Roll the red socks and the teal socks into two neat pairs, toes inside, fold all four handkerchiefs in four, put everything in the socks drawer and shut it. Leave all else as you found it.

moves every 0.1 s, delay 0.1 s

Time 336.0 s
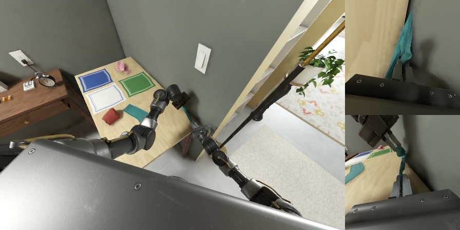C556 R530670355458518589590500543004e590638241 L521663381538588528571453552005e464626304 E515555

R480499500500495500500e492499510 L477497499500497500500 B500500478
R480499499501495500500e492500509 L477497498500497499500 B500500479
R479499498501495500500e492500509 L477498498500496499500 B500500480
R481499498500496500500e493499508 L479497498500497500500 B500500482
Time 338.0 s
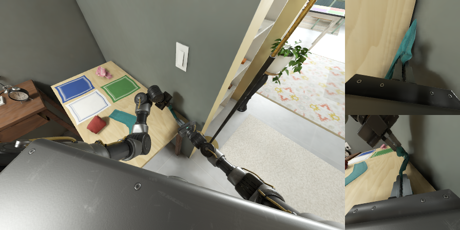C555 R507670359444518581582500557004e579637253 L496662382533588534562453563005e461631297 E515555

hold
hold
hold
L510494490500502499500
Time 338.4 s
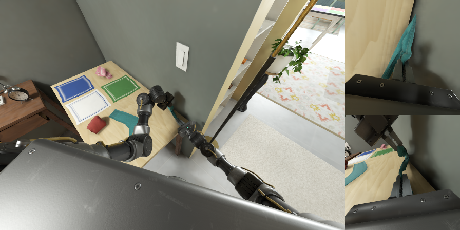C556 R507670359444518581582500557004e580637253 L497662381532588534562453563005e461631297 E515555

L514492486
L513493488
L509495490
R502498495
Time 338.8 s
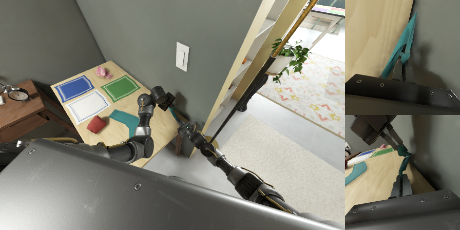C556 R507670359444518581582500557004e580637252 L499661378532588534562453563005e463631294 E515555

L508495492
hold
hold
hold
